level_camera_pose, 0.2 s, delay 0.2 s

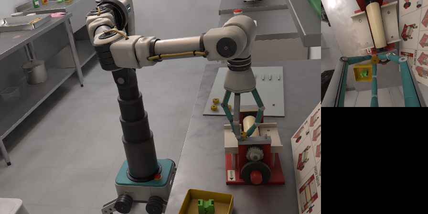R 156 555 843, 0 100 0, 61 0 -79, 23, tips 0 -16 199, 16 9 199, -16 9 199. Base. Camera 727, -6 46 89, 99 13 0
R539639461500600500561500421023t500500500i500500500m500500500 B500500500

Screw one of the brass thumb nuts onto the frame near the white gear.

R539639461500600500515500401006t500516494i478489492m523487491
